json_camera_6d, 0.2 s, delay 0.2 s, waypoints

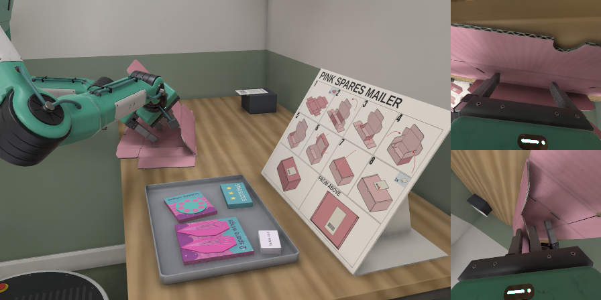R -167 -93 1165, 12 27 96, -66 74 -13, 15. L -224 -58 1312, 76 60 24, -1 -36 93, 110. Base. Camera 436, 0 -93 -36
{"right": {"position": [-0.167, -0.093, 1.165], "rotation": [0.743, 0.614, -0.267, -0.659, 0.741, -0.128], "gripper": 0.015}, "left": {"position": [-0.224, -0.058, 1.312], "rotation": [-0.650, 0.711, 0.269, -0.008, -0.361, 0.932], "gripper": 0.110}, "base": [0.000, 0.000, 0.000]}

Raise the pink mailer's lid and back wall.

{"right": {"position": [-0.116, -0.118, 1.161], "rotation": [0.223, 0.929, -0.296, -0.968, 0.246, 0.044], "gripper": 0.015}, "left": {"position": [-0.225, -0.047, 1.317], "rotation": [-0.672, 0.690, 0.268, 0.001, -0.362, 0.932], "gripper": 0.110}, "base": [0.000, -0.001, 0.000]}
